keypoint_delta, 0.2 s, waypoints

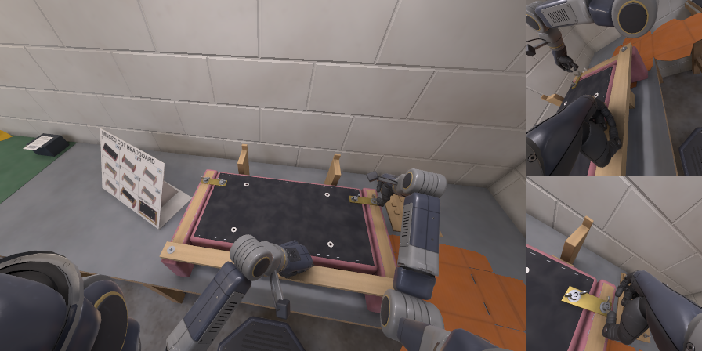R 414 580 416, 0 100 -1, 33 1 94, 17, tips 17 25 107, 17 70 108, 6 43 74, -10 40 66, -22 39 59. L 94 610 172, 4 100 1, -94 4 -35, 0, tips 18 -40 103, 20 -53 104, 6 -44 72, -10 -41 65, -21 -40 58. Base. Camera 769, 0 74 67, 100 0 0

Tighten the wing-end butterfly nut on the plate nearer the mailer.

R502499500512500496488500509t501499500i500500500m500500500r500500500l501500500 L501507501497499499497500499t500504503i499496504m500500500r500500499l501500499 B500500500
